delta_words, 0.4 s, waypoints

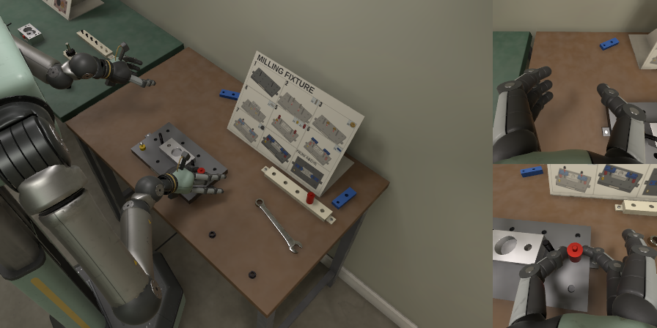R -145 1093 768, 49 58 65, 82 -6 -57, 18, tips 0 -19 145, 23 78 145, 0 17 146, -23 87 141. L -352 987 1099, 55 64 54, 67 4 -74, 72, tips 0 45 145, 23 -44 147, 0 -44 147, -23 -44 147. Base. Camera 1158, 0 81 59, 100 0 0

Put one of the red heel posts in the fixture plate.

R down 5 close 15t500510496i500500500m500484494r500500500 L open 1t500500500i500500500m500500500r500500500 B500500500
